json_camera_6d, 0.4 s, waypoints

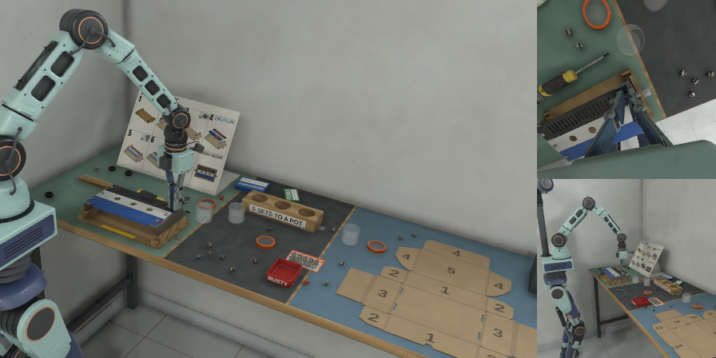R -286 72 1735, -9 89 45, 80 34 -50, 9. Base. Camera 962, 9 -89 -45
{"arm": {"position": [-0.286, 0.072, 1.735], "rotation": [0.598, -0.315, 0.738, 0.797, 0.338, -0.501], "gripper": 0.009}, "base": [0.000, 0.000, 0.000]}

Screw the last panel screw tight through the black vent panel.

{"arm": {"position": [-0.286, 0.072, 1.735], "rotation": [0.596, -0.313, 0.739, 0.797, 0.338, -0.500], "gripper": 0.020}, "base": [0.000, 0.000, 0.000]}
